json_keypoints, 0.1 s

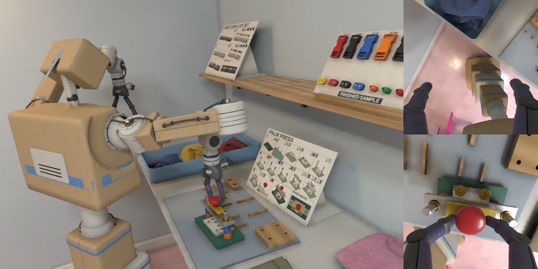R 244 -399 909, 0 1 -100, -45 -89 0, 43, tips 0 -31 146, 0 29 146. L 377 159 1160, 0 0 -100, 0 -100 0, 126, tips 0 75 146, 0 -74 147. Base. Camera -624 -977 1497, 78 55 -30, 54 -83 -10
{"right": {"points": [244.3, -399.5, 1029.1, 257.9, -370.5, 909.2, 229.5, -427.1, 909.0], "thumb": [0.0, -30.6, 146.0], "index": [0.0, 29.3, 146.2]}, "left": {"points": [377.2, 158.4, 1279.8, 377.0, 85.6, 1159.7, 377.0, 231.7, 1159.9], "thumb": [0.0, 74.6, 146.0], "index": [0.0, -74.0, 146.6]}, "base": [0.0, 0.0, 0.000]}

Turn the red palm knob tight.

{"right": {"points": [244.2, -398.4, 1029.5, 263.2, -384.1, 909.5, 224.6, -412.0, 909.5], "thumb": [0.0, -8.5, 138.8], "index": [0.0, -2.5, 134.3]}, "left": {"points": [377.3, 158.7, 1279.7, 377.0, 85.9, 1159.6, 377.0, 232.0, 1159.8]}, "base": [0.0, -0.1, 0.000]}
